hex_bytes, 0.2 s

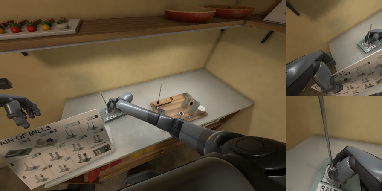R -262 611 425, -51 79 -33, -42 11 90, 4, tips 18 30 123, 24 56 125, 6 45 64, -14 43 56. L -448 339 191, 18 94 -30, 50 -35 -79, 59, tips 17 -9 124, 27 -85 125, 6 -85 125, -16 -85 121. Base. Head -16 47. Camera 677, 0 73 68, 100 0 0

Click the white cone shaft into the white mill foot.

7DF802831800800800FFF7FE8287F48007D17E8800800800800800800800800800800800800607800800800800800800800800800800800800800800800800800
